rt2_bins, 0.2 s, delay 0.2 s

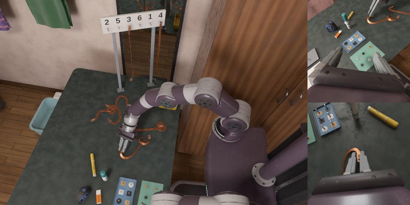R 535 -166 35, 20 58 -79, 94 -33 0, 12. L 352 95 132, 64 -43 -64, -73 -61 -32, 94. Camera 377 301 1181, 1 -56 -83, -100 -9 4

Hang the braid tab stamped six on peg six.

0 126 125 162 115 127 135 255 128 128 128 128 128 128 0
